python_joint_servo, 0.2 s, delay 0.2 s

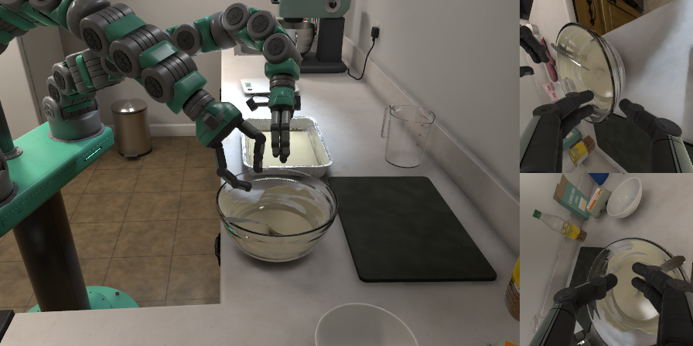R joints 21 7 -19 21 49 7 128, 829 -272 197, 78 -16 -60, -59 -49 -64, 21, tips 0 6 137, 12 44 147, -12 44 147. L joints -26 23 11 0 32 31 -75, 837 -107 144, 17 -65 -74, -4 74 -67, 35, tips 0 27 146, 12 -26 146, -12 -26 146. Camera 996 -953 597, -21 84 -51, 97 25 2
right.servo_j([0.375, 0.129, -0.329, 0.362, 0.850, 0.123, 2.241])
right.gripper.move(0.021)
right.move_thumb(0.000, 0.006, 0.137)
right.move_index(0.012, 0.044, 0.147)
right.move_middle(-0.012, 0.044, 0.147)
left.servo_j([-0.449, 0.398, 0.201, 0.007, 0.555, 0.542, -1.306])
left.gripper.move(0.035)
left.move_thumb(0.000, 0.027, 0.146)
left.move_index(0.012, -0.026, 0.146)
left.move_middle(-0.012, -0.026, 0.146)

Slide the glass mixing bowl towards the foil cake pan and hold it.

right.servo_j([0.375, 0.129, -0.329, 0.362, 0.850, 0.123, 2.239])
right.move_thumb(0.000, 0.006, 0.136)
left.servo_j([-0.460, 0.396, 0.204, 0.030, 0.547, 0.517, -1.347])
left.gripper.move(0.023)
left.move_thumb(0.000, 0.020, 0.145)
left.move_index(0.012, -0.021, 0.146)
left.move_middle(-0.012, -0.021, 0.147)
